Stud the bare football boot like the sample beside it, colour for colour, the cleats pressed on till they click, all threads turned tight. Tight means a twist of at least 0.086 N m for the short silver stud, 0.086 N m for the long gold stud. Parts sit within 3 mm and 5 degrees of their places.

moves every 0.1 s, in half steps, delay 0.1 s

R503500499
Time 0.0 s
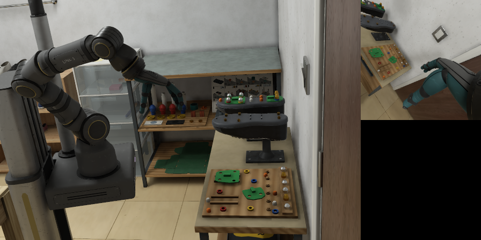C523 R477598509500600500600500510080t513490603i518589604m503590605e385577537

R502504501
R502516501e500516500
R502532501e500532500
R503548499e500546500
R503558499e497550501
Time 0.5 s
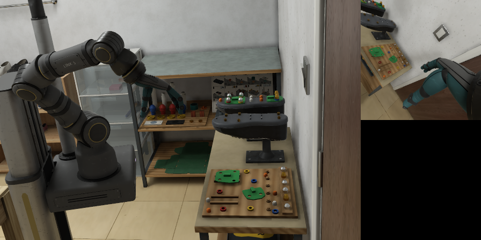C523 R477603509500600500600500510080t513490603i518589604m503590605e385582537

R503558499e497552501
R502554501e498552499
R502550501e500550500
R502550501e500550500
R503548499e500550500
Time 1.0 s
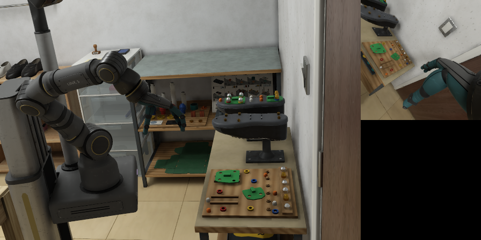C523 R477616509500600500600500510080t513490603i518589604m503590605e385594537

R503548499e501550498
R503548499e500548500
R502542501e502546501
R502528501e504540501
hold
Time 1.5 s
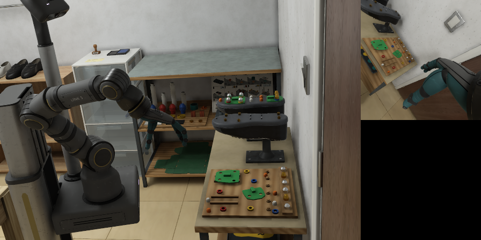C523 R477625509500600500600500510080t513490603i518589604m503590605e385604537

hold
hold
hold
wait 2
B503505497
B508514492
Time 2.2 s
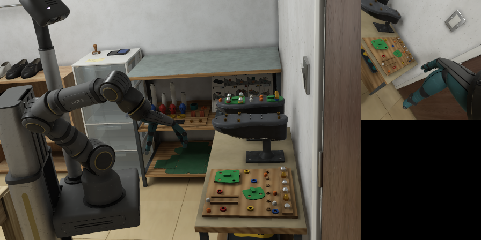C523 R477626509500600500600500510080t513490603i518589604m503590605e386605537

B514525485
B519535479
B524543474
B529549471
B532553468
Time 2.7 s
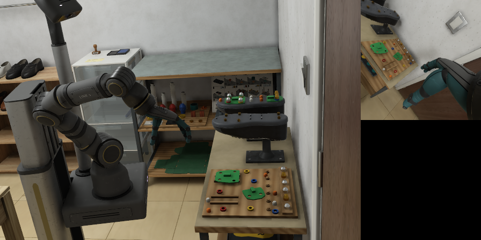C523 R480626521500600500600500503080t513490603i518589604m503590605e393605559

B533556466
B533557465
B532555467
B529550469
B525544473
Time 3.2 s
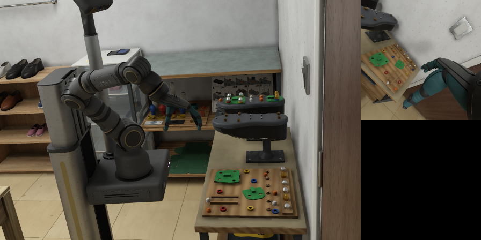C523 R490626542500600500600500490080t513490603i518589604m503590605e407605589

B521536478
B516527484
B510517490
hold
hold
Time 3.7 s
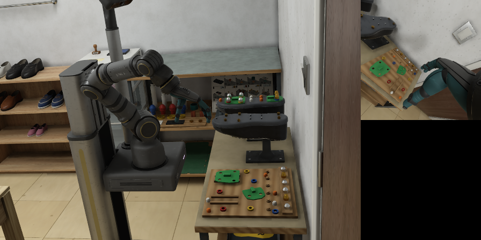C523 R496626552500600500599500484080t513490603i518589604m503590605e414605602

hold
hold
hold
hold
R503500502
R516498513t500506501i500494501m500494500
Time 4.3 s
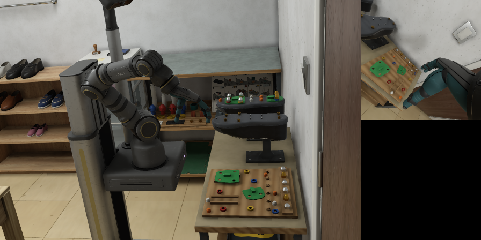C523 R495626552500600500599500484080t513490603i518589604m503590605e414605602

R529500526500494500500t500511501i500489501m500488500
R541522539500468500500t500511501i500488501m500488500
R546550547500440500500t500512500i500489500m500488500
R548576548500420500500t500511500i500489500m500488500
R548586548500412500500t500512500i500489500m500488500
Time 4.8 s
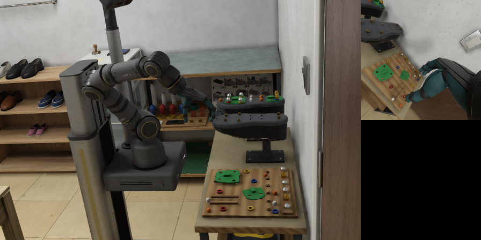C523 R502631559500600500600500507059t513503605i518575606m503575605e416608595

R546592547500410500500t500513500i500489500m500488500e531548408
R545594544500410500500t500512500i500489500m500488500e543552409
R544596543500410500500t500510500i500489500m500489500
R544594543500410500500t500505500i500494500m500495500
R542594542500410500500t500503500i500496500m500496500
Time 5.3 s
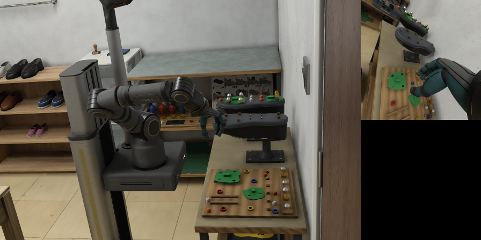C523 R512652569500600500572500570026t513519605i518558606m503558605e426619576

R542594542500412500500t500504499i500495499m500498499
R535592537500424500500t502519494i499486495m500492497
R530588531499438502500t500504499i500497499m500498499
R519570519499462502500t500498501i500504501m500501501
R511550509
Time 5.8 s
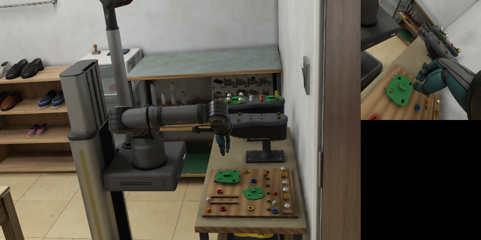C523 R520673577500600500519500598007t513530602i517549603m503552604e443629565

R505528503
R502512501
hold
R500500500
hold
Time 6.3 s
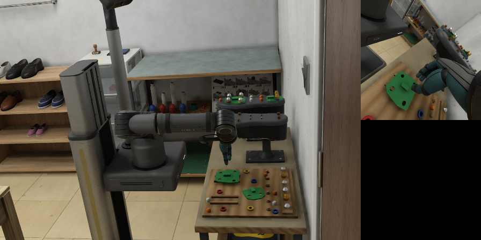C523 R521678578500600500516500599020t513523605i517556605m503555605e443630565

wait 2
R498514499
R497528498
R495544497
R497550498
R498548499
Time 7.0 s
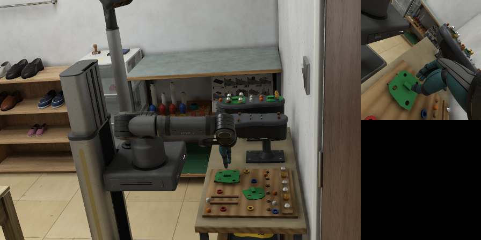C523 R520683578500600500516500599020t513523605i517556605m503555605e443633564

R500540500
R500530500e502498501
R500520500e502490504
Re502490504
hold
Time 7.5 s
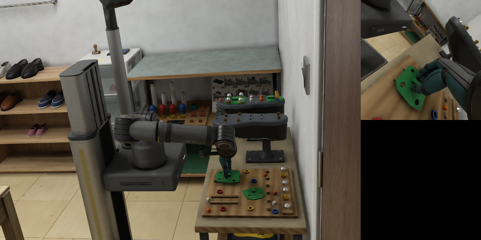C523 R520691578500600500516500599020t513523605i517556605m503555605e443633564

hold
Rt500503500i500497500m500497500
Rt500506500i500495500m500495500
Ri500494500m500495500
Rt500505500i500494500m500494500
Rt500500499i500494500m500494500
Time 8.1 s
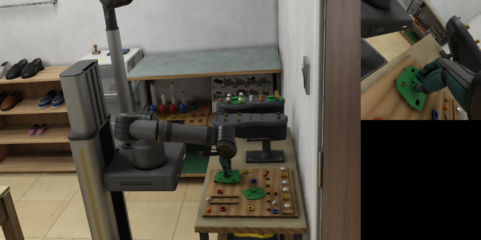C523 R520691578500600500516500599012t513527605i517552606m503551605e443633564

R502502501t500499500i500494500m500499500
Rt500505499i500497499m500499499
Rt501511497i500497498
Ri500498498m500498499
Ri500497499m500497499
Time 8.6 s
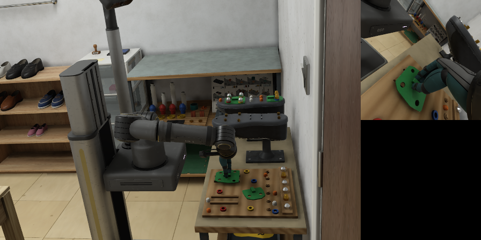C523 R520691578500600500516500599009t513527605i518548606m503549605e443633564

Rt500508498i500495499
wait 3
R501498498
R500492500
R502472501
R501448506
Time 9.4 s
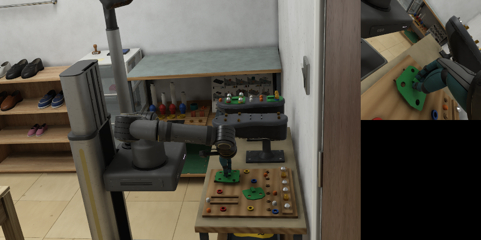C523 R520689578500600500516500599008t513528605i518549606m503549606e443632564

R506420513
R507398522
R510382533
R511376538
R513376546
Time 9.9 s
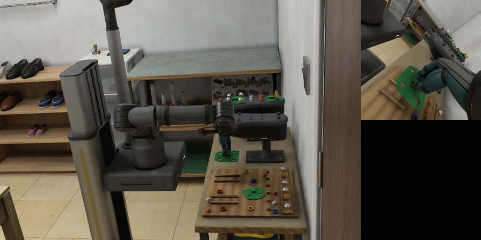C523 R522667583500600499516501599008t513528605i518549606m503549606e444624568

R516380553
R519394570
R524410587
R528440607
R532468616
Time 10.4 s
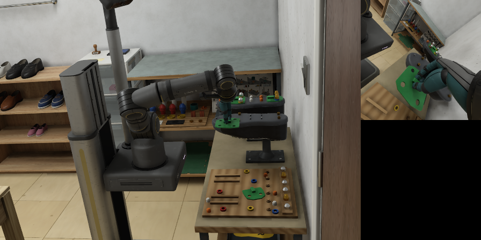C523 R526644600500600499516501599008t513528605i518549606m503549606e449614575

R529496612
R527514598
R518528567
R511532538
R506524513
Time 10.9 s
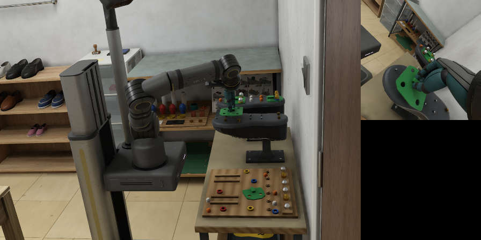C523 R531647619499600499516501599008t513528605i518549606m503549606e454611579

R502512504
hold
hold
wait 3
R503502499
hold
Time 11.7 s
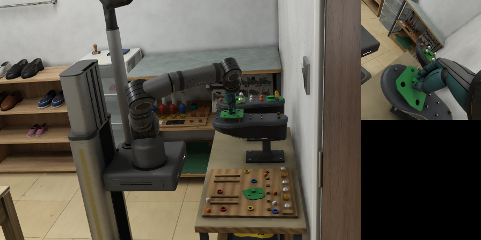C523 R531649620500600500516500599008t513528605i518549606m503549606e454611578

R503504499
R501506498
R501508498
R501510498
R500508500t501508498i499495498m500496498
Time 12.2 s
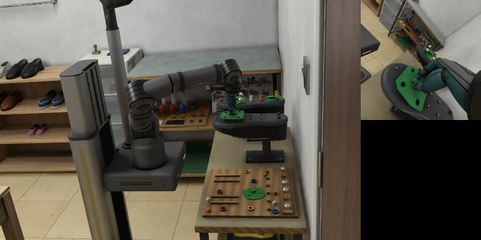C523 R532650619500600500516500599008t513528605i518549606m503549606e455611578

R502506501
hold
R500502500
hold
R498500499
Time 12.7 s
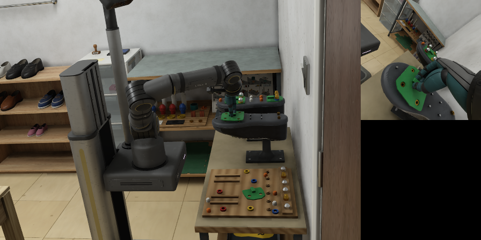C523 R532651620500600500516500599008t513528605i517548606m503548605e454612578

R499500497
R502500497
R504502498
R504502501
R502502501
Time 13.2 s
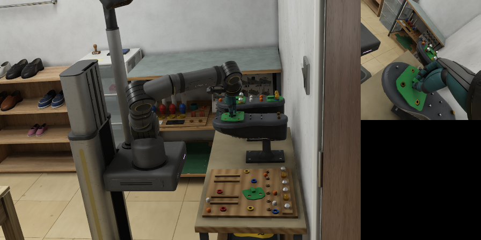C523 R532652619500600500516500599008t513528605i517548605m503548605e455612578

hold
R500500500
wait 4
R500504500
R500506500t501506498i500497499m501498499
Rt500502500i500499500m500499500
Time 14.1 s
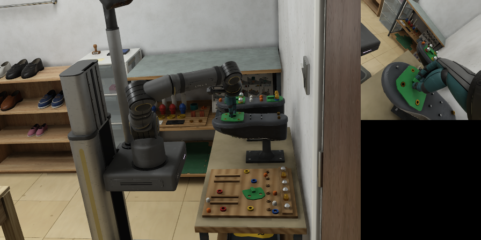C523 R532652620500600500516500599008t513528605i517548606m503548605e454612578

Rt500499500i500501500m500501500
Rt500499500i500501500
Rt500498500i500502500m500502500
Rt500498500i500503500m500503500
Rt500496500i500504500m500504500
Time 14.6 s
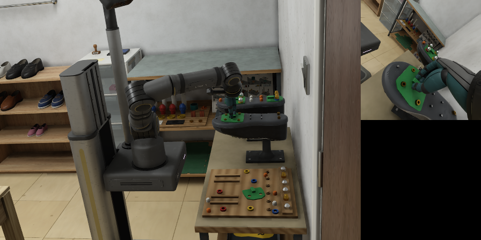C523 R532653620500600500516500599012t513526605i517550606m503550605e454612578

Rt500498500
hold
Rt500501500m500501500
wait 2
R501496498
R501482491
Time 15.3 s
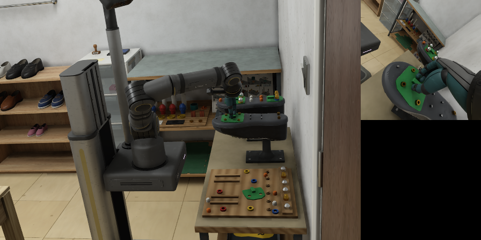C523 R532652620500600500516500599017t513524605i517554606m503554605e454612578

R503466481500504500500
R507464449500520500500
R509472420500538500500t500499500i500501500m500502500
R514496394500552500500i500502500
R513518384500558500500
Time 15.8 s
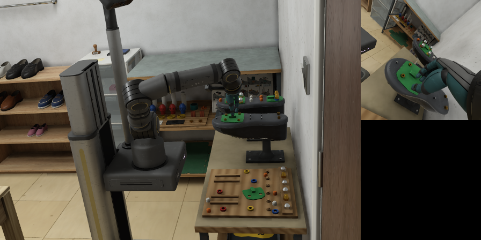C523 R533647610500600500530500595018t513524605i518554606m503555605e452611578

R514540383500560500500
R513552384500562500500
R514562390500562500500
R513568392498562499500
R514570394498562499500
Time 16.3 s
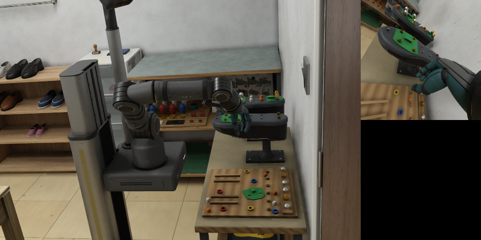C523 R536658581500600501574500567020t513523605i518556606m503556605e443612578

R511572395498562499500
R513572396498562499500
R513572399497560501500
R512572412497552501500
R510570430498540499500
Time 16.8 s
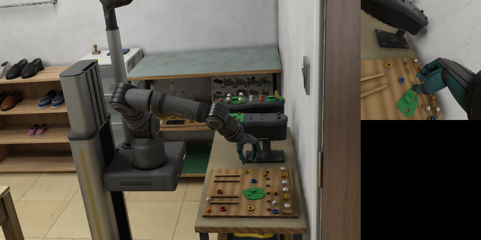C523 R539675558499600500596500527020t513523605i518556606m503556605e443613577

R507560457500524500500
R504546479
R502526494
R501514498
hold
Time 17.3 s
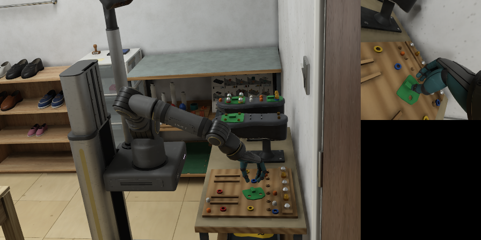C523 R539684553500600500599500517020t513523605i518556606m503556605e445615574

hold
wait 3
R500508500
R500518500
R500528500
R500532500
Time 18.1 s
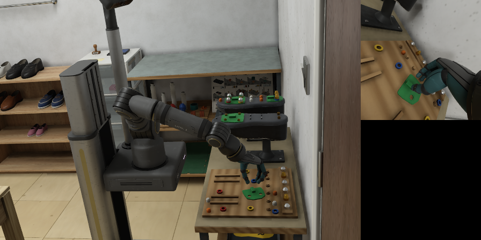C523 R539686553500600500599500517020t513523605i518556606m503556605e445616573

R500530500
R502526501
R502520501
R500514500
R500506500
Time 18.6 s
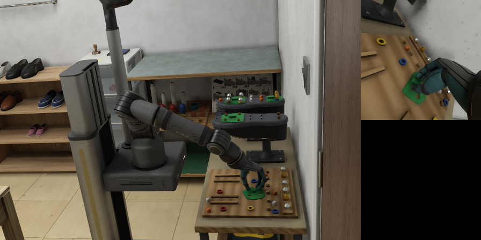C523 R540693553499600500599500517020t513523605i518556606m503556605e446618572

hold
Rt500505500i500496500m500497500
Rt500507500i500493500m500495500
Rm500495500
Rt500507499i500493499m500495500
Rt500502499i500493499m500494500
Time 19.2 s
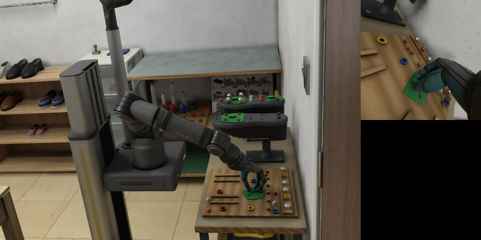C523 R539693553500600500599500517010t513528605i518550606m503551605e446618572

Ri500498499
Rt500506498i500496499m500499499
Rt501512497i500495498
hold
Rt501510497m501499499
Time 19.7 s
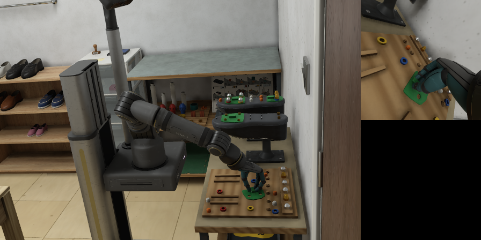C523 R539693553500600500599500517008t513528605i518549606m503550605e446618572

Rm501497499
hold
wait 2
R502496501
R502490501
R503472507
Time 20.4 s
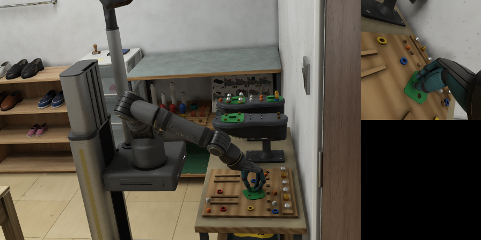C523 R540692553500600500599500517008t513529605i518549606m504550605e446618572

R506452513500494500500
R515436529500482500500
R522428543500468500500
R528428556500458500500
R530430565500454500500
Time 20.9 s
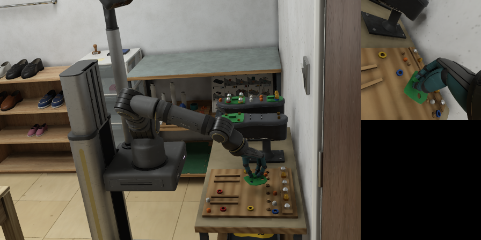C523 R543679560500600500595500533008t513529605i518549606m504550605e447616574

R533432567500454500500
R533432567500454500500
R533432567500456500500
R532432568500456500500
R532434568502456501500
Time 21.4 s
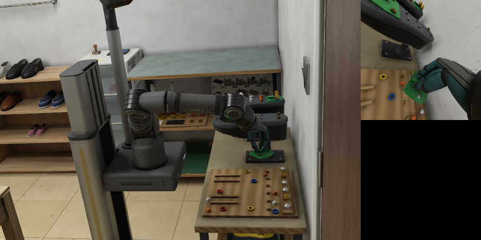C523 R550664575500600499577501563008t513529605i518549606m504550605e455617574

R533434567502454501500
R535436568503454499500
R535438571501454498500
R535444575500456500500
R537450579500456500500
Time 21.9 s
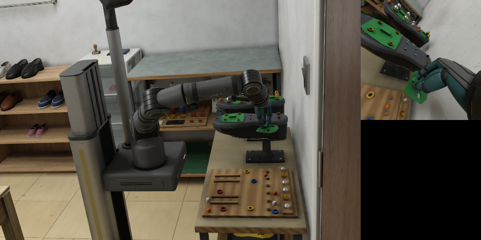C523 R557650589500600500553500585008t513529605i518549606m504550605e468618576

R539462583500456500500
R541474584500456500500
R539494583500460500500t502509498i499494498
R538512577500466500500
R528528556500480500500
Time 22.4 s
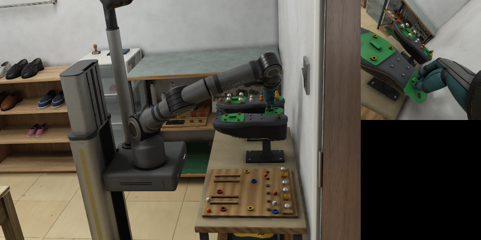C523 R566645609500600500520500598008t513529605i518549606m504550605e490623588

R516532534500490500500
R504524512
hold
hold
hold
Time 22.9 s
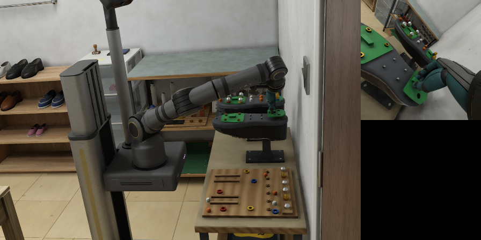C523 R568650614500600500515500599008t513529605i518549606m504550605e492625589

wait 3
R501500498
R501502498
R500504500
R500506500
R500506500
R503506499
R502504501
